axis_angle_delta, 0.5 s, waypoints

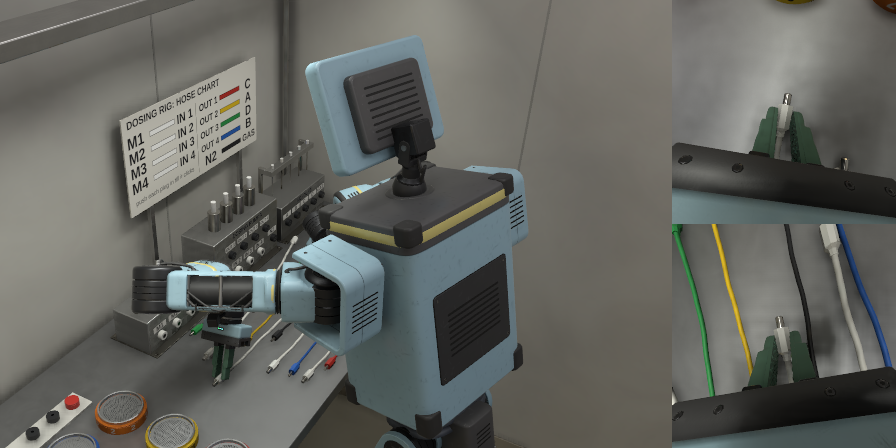R 459 -218 15, 14 -49 -86, -96 -27 0, 15. L 308 310 19, -30 44 -85, 94 27 -19, 16. Base. Camera -768 1066 1218, 59 -62 -51, -70 -71 4

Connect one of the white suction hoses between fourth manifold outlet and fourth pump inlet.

right position: -0.1 0.5 2.4; rotation: 0.89 -0.31 0.34 0.1; gripper: 0.0
left position: 0.2 -0.5 2.4; gripper: 0.0
base: 0.0 0.0 0.0
